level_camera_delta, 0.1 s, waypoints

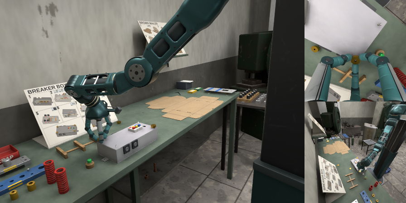R -236 356 768, 0 100 1, -63 0 -77, 22, tips 0 -19 151, 18 10 152, -15 9 151. Base. Camera 433, -1 27 96, 100 6 0

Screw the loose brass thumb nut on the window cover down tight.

R500501499499500500504t500498499i502501500m499500499 B500500499
